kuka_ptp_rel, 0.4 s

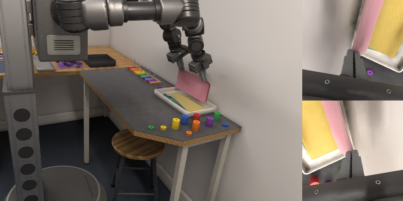R joints 99 16 -119 73 -50 -7 54, 724 -163 168, 47 5 -88, 88 10 47, 2. L joints 97 -7 -119 59 -61 -6 75, 704 20 167, 47 5 -88, -88 -9 -47, 2. Torso joints 736. Base. Camera -95 -1162 563, 43 81 -40, 90 -43 10

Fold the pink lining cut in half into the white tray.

R: PTP_REL {A1 -2.61, A2 -1.74, A3 -0.64, A4 -6.30, A5 3.81, A6 -0.66, A7 -3.58}
R: GRIP(0.0)
L: PTP_REL {A1 -2.75, A2 -2.28, A3 -2.21, A4 -8.23, A5 3.63, A6 -0.06, A7 -4.07}
L: GRIP(0.0)
